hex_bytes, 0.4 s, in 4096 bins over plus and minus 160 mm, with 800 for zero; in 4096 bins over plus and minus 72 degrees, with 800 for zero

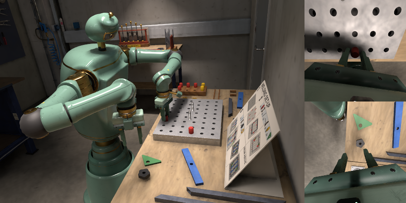R -127 505 747, 1 100 0, 100 -1 7, 50. L 8 609 1105, 1 100 1, -51 1 -86, 34. Base. Camera 674, -4 42 91, 99 10 0

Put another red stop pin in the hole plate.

8008008008008008008BB7274916477FC7F680099D800800800
